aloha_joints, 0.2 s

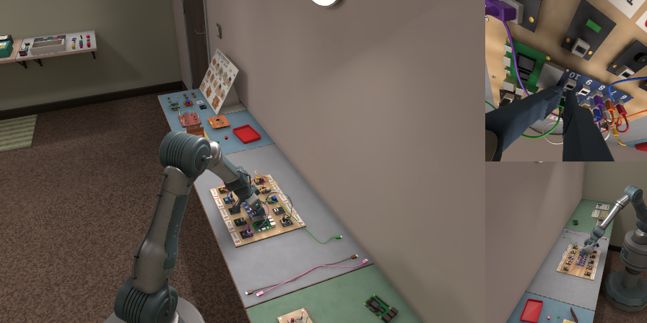R joints -21 32 110 -39 15 68, 621 179 35, 46 -1 -89, 19 98 9, 8. Torso joints 81. Base. Camera -148 -598 1063, 54 61 -58, 73 -68 -3
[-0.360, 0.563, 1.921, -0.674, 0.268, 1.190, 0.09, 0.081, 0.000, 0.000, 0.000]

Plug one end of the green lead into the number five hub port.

[-0.358, 0.576, 1.913, -0.645, 0.276, 1.163, 0.05, 0.080, 0.000, 0.000, 0.000]
